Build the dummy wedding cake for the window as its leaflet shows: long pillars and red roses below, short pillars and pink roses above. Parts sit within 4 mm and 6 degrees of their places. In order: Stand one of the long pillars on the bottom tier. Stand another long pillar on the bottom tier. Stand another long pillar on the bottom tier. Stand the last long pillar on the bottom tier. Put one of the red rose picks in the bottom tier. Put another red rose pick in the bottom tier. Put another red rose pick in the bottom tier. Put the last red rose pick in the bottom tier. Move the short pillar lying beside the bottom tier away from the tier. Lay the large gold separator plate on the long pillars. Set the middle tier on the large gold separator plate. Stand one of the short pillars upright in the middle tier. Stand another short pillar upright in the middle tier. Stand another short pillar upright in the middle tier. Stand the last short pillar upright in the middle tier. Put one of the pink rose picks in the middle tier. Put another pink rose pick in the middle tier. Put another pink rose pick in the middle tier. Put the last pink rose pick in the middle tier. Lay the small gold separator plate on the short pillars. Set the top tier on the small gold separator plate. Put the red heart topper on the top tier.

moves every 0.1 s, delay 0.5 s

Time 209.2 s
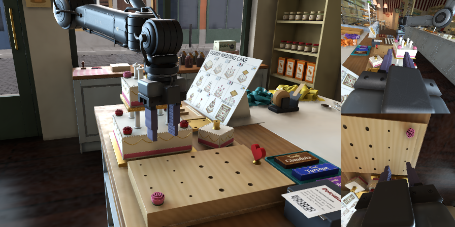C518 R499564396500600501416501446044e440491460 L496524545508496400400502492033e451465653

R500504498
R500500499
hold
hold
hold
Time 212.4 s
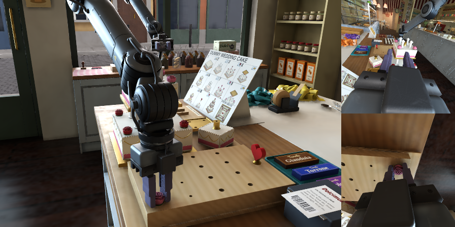C518 R497589380500600500416500445026e453482440 L496524545508496400400502492033e451465653

R490468537500508500500
R490469539501508500500
R490469539501508500500
R489469539501508501500
R489469539501508501500
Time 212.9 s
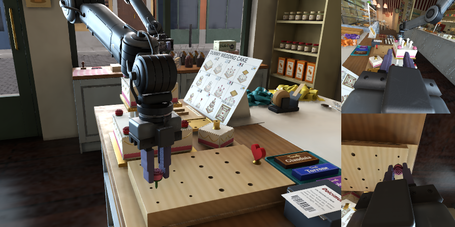C518 R495573387500600499413500450026e442490458 L496524545508496400400502492033e451465653

R490470539501508500500
R490470539501508500500
R489469539501508501500
R489469539500509501500
R490470539500509500500
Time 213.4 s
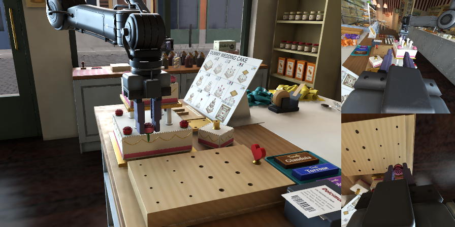C518 R489555408500600499407500464026e424493470 L496524545508496400400502492033e451465653

R489470539501508500500
R489470540501508500500
R489474539501508500500
R490490537501507500500
R491508534501506500500
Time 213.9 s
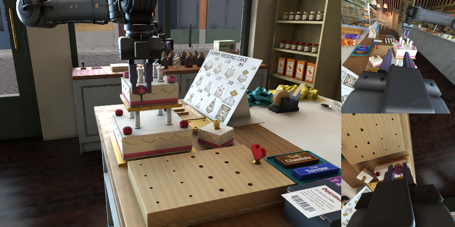C518 R484538429500600499402500479026e403490467 L496524545508496400400502492033e451465653

R492516526
R494516517
R497509509
R499503503
hold
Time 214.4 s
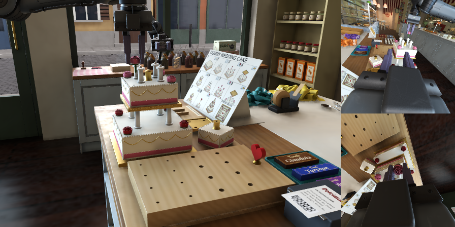C518 R479527450500600499400500493026e391485459 L496524545508496400400502492033e451465653

hold
hold
R501506500
R501511500501500501500
R500511500
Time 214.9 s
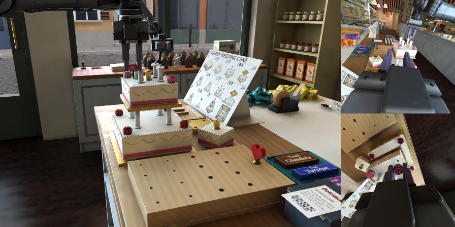C518 R476532456500600500400500495026e389484461 L496524545508496400400502492033e451465653

R500510500
R500510499
R500511500
R501512500
R501512500
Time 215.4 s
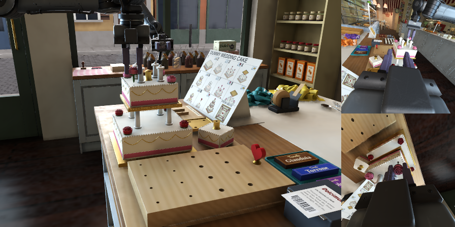C518 R477536456499600501400499495026e390485464 L496524545508496400400502492033e451465653

R501508500
R500503500
hold
hold
R500500500
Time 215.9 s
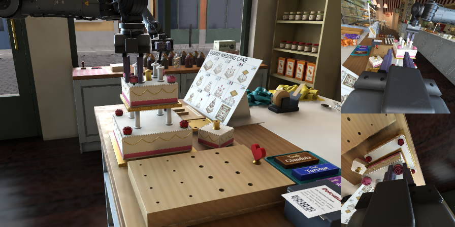C518 R477542456499600501400499495026e390486469 L496524545508496400400502492033e451465653

hold
hold
hold
R500500500500500500514
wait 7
R500497500 L500487500
R500493500 L500471500
